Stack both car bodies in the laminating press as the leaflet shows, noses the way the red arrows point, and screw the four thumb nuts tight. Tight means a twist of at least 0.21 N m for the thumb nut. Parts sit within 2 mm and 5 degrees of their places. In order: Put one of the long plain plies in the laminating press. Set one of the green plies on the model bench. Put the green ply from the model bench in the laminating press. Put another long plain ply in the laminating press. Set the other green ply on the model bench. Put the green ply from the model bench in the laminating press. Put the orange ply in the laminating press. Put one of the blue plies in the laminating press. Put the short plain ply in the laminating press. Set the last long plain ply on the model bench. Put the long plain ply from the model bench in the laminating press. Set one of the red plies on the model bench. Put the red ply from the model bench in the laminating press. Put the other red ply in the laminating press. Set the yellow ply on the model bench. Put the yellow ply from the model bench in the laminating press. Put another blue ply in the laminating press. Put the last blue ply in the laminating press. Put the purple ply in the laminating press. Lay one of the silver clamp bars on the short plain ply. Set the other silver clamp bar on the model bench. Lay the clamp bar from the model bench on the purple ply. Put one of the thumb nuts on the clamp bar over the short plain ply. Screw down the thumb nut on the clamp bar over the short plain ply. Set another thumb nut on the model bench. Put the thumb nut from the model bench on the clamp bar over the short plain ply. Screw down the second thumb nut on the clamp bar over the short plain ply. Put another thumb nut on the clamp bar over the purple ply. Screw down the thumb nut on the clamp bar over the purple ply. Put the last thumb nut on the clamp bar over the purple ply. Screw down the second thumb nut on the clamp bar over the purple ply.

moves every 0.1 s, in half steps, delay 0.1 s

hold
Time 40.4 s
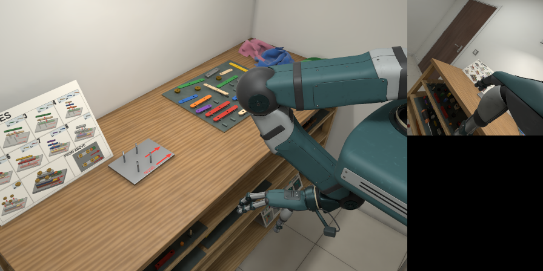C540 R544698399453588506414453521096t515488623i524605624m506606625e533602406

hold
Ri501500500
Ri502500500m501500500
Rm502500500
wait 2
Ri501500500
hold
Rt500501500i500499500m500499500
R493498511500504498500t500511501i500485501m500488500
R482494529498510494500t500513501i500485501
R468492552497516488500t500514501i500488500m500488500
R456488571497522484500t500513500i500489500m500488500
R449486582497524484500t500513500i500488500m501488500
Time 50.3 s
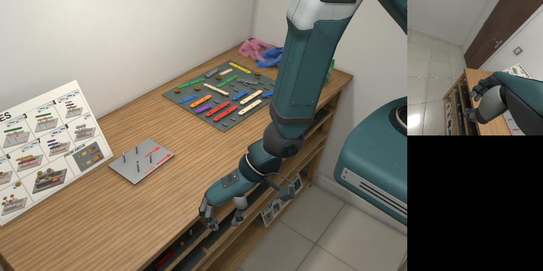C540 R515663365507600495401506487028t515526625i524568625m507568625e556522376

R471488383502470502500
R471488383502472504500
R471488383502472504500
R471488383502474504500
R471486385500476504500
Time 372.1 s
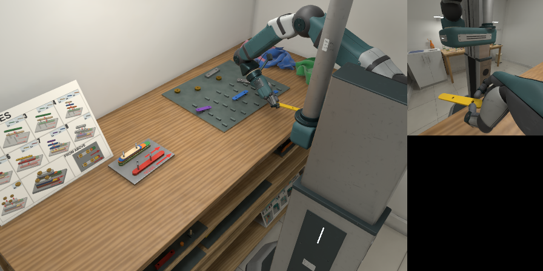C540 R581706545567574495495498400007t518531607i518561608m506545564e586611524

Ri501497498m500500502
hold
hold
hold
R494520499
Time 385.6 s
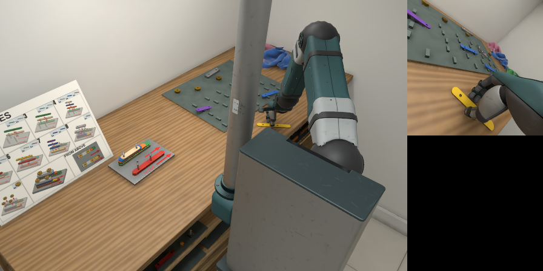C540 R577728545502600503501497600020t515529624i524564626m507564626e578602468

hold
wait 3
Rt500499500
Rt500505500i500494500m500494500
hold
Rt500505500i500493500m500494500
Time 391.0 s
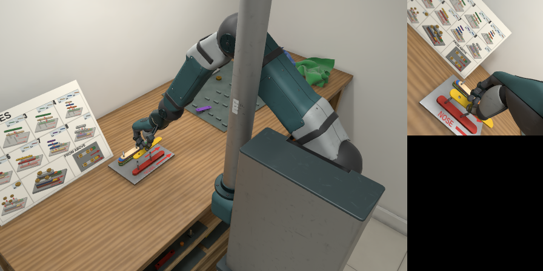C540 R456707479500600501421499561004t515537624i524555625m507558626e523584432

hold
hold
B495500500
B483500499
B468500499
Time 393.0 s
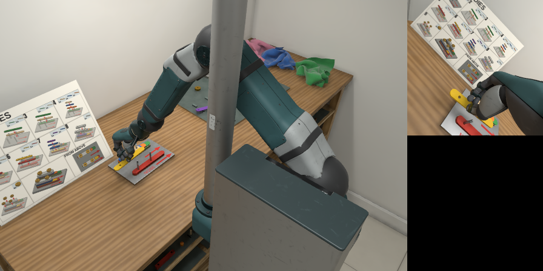C540 R445707468500600501421499562004t515537624i524555625m507558626e512584419

R542496548502510500500
R538496547502508500500
R532496538502506500500
R520498522502504500500
hold
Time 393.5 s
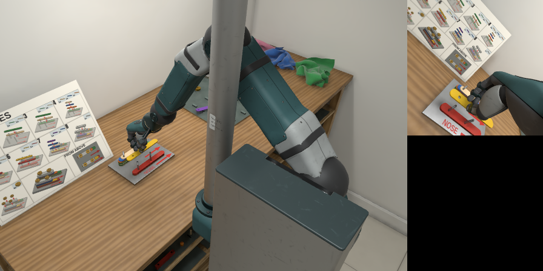C540 R453706477499600503426497567004t515537624i524555625m507558626e516583423

R502500502
hold
R502502500
R504510499
R507520495
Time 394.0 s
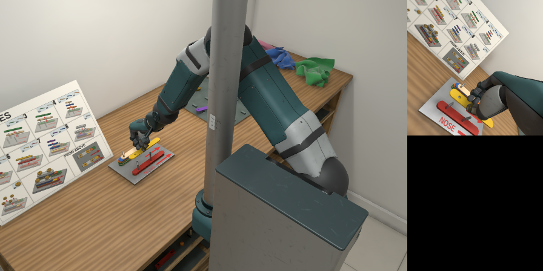C540 R454707478499600504426497567004t515537624i524555625m507558626e516584424

R507524495502498500500
R505522497
hold
R500504500
R500500500
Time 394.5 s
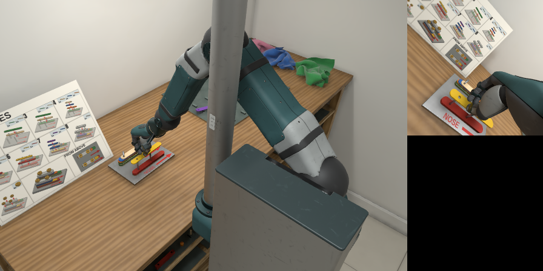C540 R455711478499600505426496567004t515537624i524555625m507558626e515586425

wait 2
R500502500
R500504500
R500506500
R500506500
R500504500
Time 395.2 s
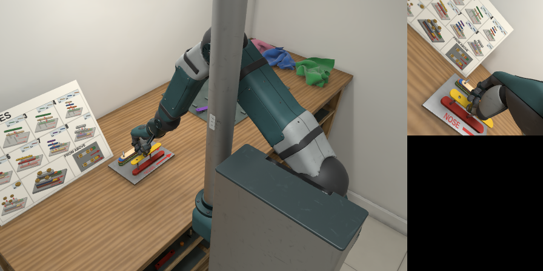C540 R455712478499600505426496567004t515537624i524555625m507558626e514587425

R500502500
hold
R502502498
hold
R500502500
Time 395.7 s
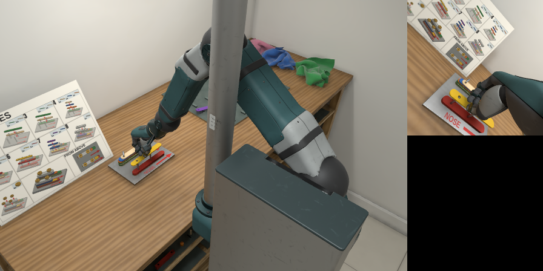C540 R455713478499600505426496567003t515537623i523552624m507558626e514587425

R500502500
R500502500
R500502500
hold
hold
hold
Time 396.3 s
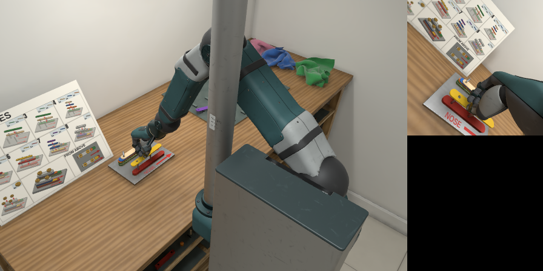C540 R455713478499600505426496567003t515537623i523552624m507558626e514588426

R500506500
R502510500
R502512500
R500510500
R500508500
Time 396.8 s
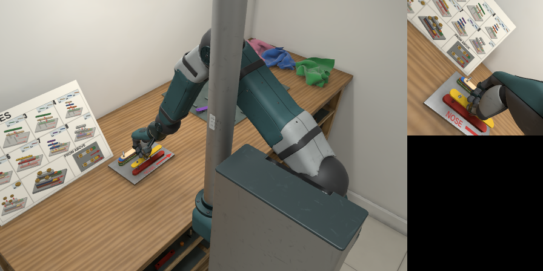C540 R455716478499600505426496567003t515537623i523552624m507558626e513589426

R500508500
hold
R500502500
hold
hold
R500510500
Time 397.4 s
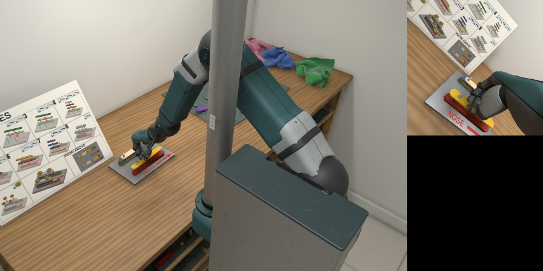C540 R455717478499600505426496567003t515537623i523552624m507558626e513590427

R500518500
R500522502
R500520500
R500514500
R500508500
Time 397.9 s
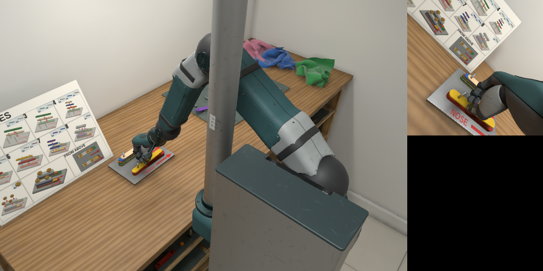C540 R455721478499600505426496567003t515537623i523552624m507558626e511593428

hold
hold
hold
Rt501504499i500504501m500498498
Rt500495500i501511501m500505498
Rt500489501i501514501m500509499
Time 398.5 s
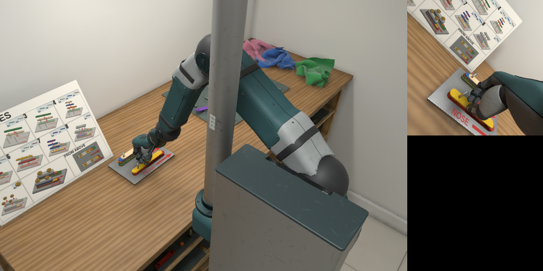C540 R455722478499600505426496567004t515537623i523555624m507559625e511594428

Rt500488501i500512501m500510501
hold
hold
Rt500499500
hold
hold
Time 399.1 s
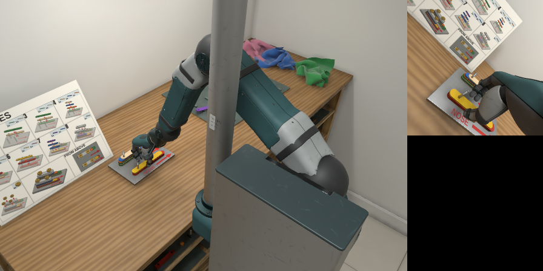C540 R455722478499600505426496567028t515525624i523568625m507569626e511594428

R502496500
R502482500
R500464500
R500446502
R496440509498500498500
R488454532498502498500
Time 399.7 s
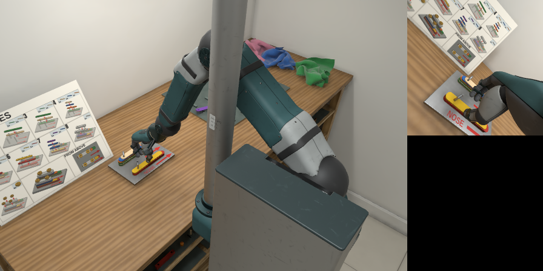C540 R455713478499600505426496567028t515525624i523568625m507569626e514587425

R481476551496506497500
R480494555496506497500
R484500544496504497500
R491502525
hold
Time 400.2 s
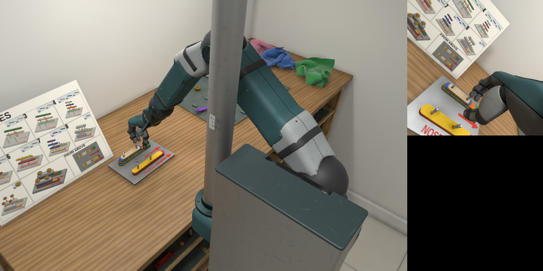C540 R451709489502600502428500569028t515525624i523568625m507569626e514590428

hold
hold
B502500500
B507500500
B514500500
B522500501
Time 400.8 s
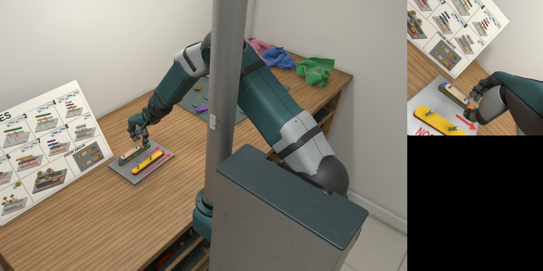C540 R452709490502600502428500570028t515525624i523568625m507569626e515591430

B530500501
B538500501
B544500501
B550500501
B556500501
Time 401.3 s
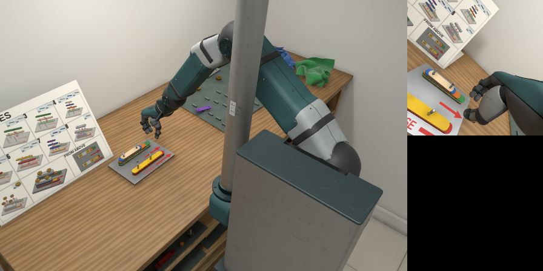C540 R463709503502600502428500569028t515525624i523568625m507569626e526591442

B561500501
B565500501
B568500501
B572500502
B573500502
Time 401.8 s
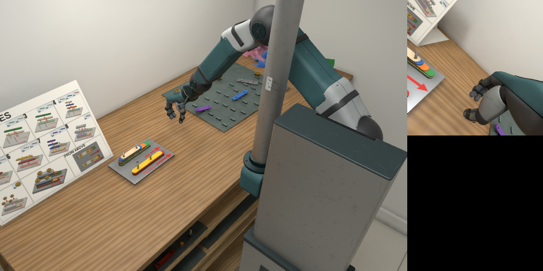C540 R483709527502600502428500569028t515525624i523568625m507569626e547591466

B574500501
B575500501
B574500501
B572500502
B569500502
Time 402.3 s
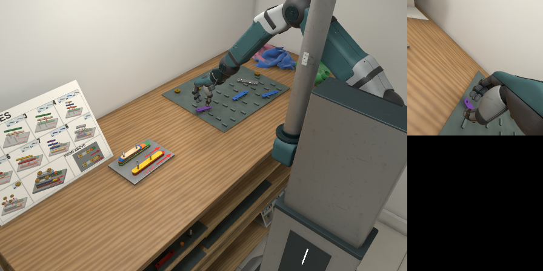C540 R511709559502600502428500569028t515525624i523568625m507569626e577591501

B566500501
B563500501
B558500501
B552500501
B546500501
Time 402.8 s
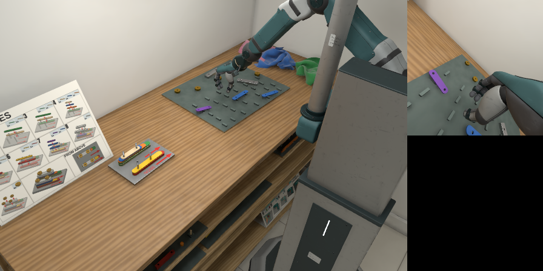C540 R532709583502600502427500569028t515525624i523568625m507569626e598591525

B540500501
B533500501
B526500500
B518500500
B510500500
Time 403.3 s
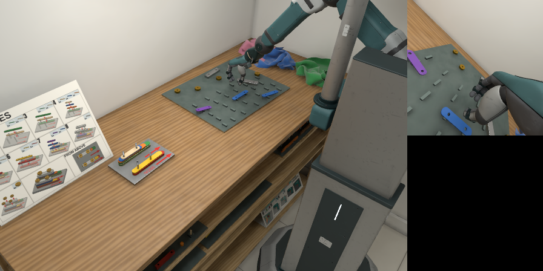C540 R543709596502600502427500568028t515525624i523568625m507569626e607591536

hold
hold
hold
hold
R509514498
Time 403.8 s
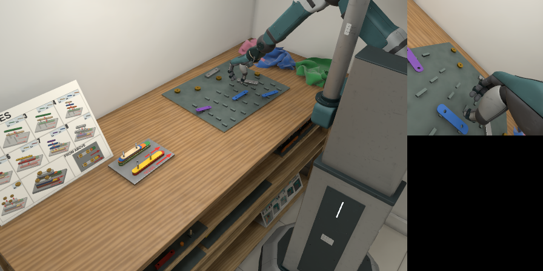C540 R544709598502600502427500568028t515525624i523568625m507569626e609591538

R516530493
R524544491500502500500
R526548491
R520546492
R511542494
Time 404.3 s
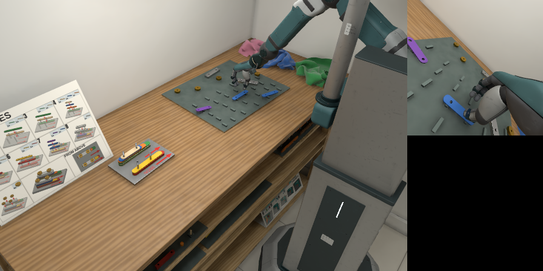C540 R549717596502600502428500569028t515525624i523568625m507569626e608594540

R505534497
R500528500
R500516500
hold
hold
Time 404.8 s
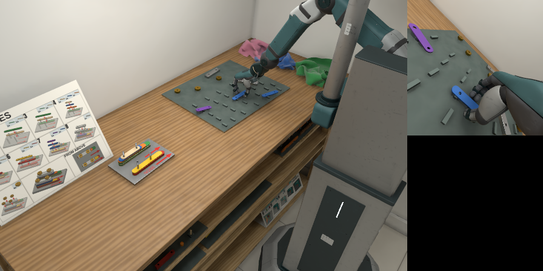C540 R550726595502600502428500569028t515525624i523568625m507569626e606599542

hold
R500500500
Rt500505500i500495500m500494500
hold
Rt500505500i500495500m500494500
Rt500504500i500495500m500494500
Rt500499500i500495500m500497500
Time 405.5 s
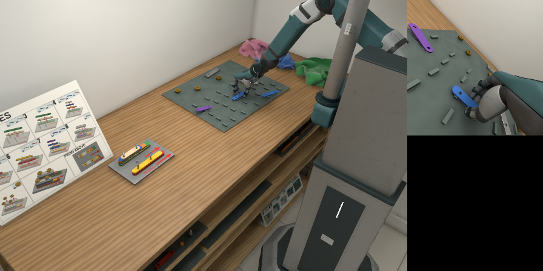C540 R550726595502600502428500569019t515529624i523564626m507563626e606599542

Rt500501500i500499500m500498499
Rt501510497i500497498m499496497
Rt502519494i499494497m499493496
Rt502522493i499491497m499491496
hold
